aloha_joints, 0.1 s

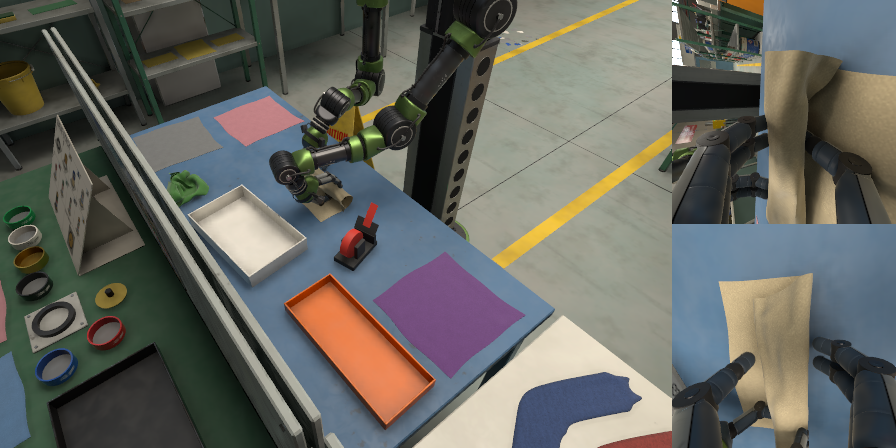R joints -31 -7 118 -25 -69 -149, 466 -56 44, 16 0 -99, -99 1 -16, 63, tips 0 -41 146, 12 39 147, -12 39 147. L joints -16 32 57 5 -111 -164, 468 68 34, -88 3 -47, 47 1 -88, 20, tips 0 17 145, 12 -20 147, -12 -20 147. Torso joints 598. Base. Camera 1062 915 944, -40 -57 -72, -80 60 -3
[-0.283, 0.562, 1.000, 0.080, -1.935, -2.861, 0.16, 0.000, 0.017, 0.145, 0.012, -0.020, 0.147, -0.012, -0.020, 0.147, -0.535, -0.119, 2.068, -0.430, -1.202, -2.603, 0.50, 0.000, -0.041, 0.146, 0.012, 0.039, 0.147, -0.012, 0.039, 0.147, 0.598, 0.000, 0.000, 0.000]

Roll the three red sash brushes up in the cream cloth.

[-0.282, 0.571, 0.966, 0.083, -1.930, -2.863, 0.04, 0.000, 0.009, 0.142, 0.012, -0.010, 0.144, -0.012, -0.011, 0.144, -0.598, -0.209, 2.084, -0.608, -1.030, -2.460, 0.44, 0.000, -0.035, 0.145, 0.012, 0.035, 0.146, -0.012, 0.035, 0.146, 0.597, 0.000, 0.000, 0.000]
